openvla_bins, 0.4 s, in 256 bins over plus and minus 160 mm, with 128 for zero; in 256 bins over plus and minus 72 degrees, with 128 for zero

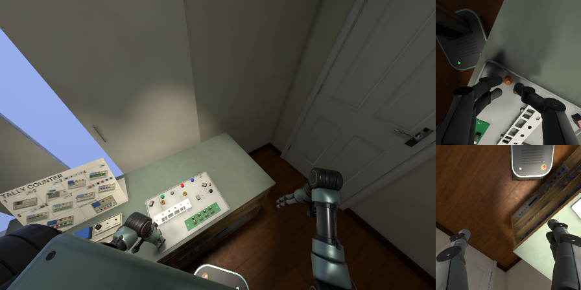R 347 275 640, 0 70 72, -97 -17 16, 126, tips 0 -75 146, 12 74 147, -12 74 147. L -299 462 714, 0 70 72, -84 -39 38, 19, tips 0 19 145, 12 -18 146, -12 -18 147. Base. Head 14 46. Camera 1664, 0 -69 -72

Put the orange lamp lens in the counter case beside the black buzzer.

128 128 128 128 128 128 255 128 128 128 128 128 128 128 128 128 127 132 134 128 128 128 39 128 128 128 128 128 128 128 128 128 128 128 128 128 128
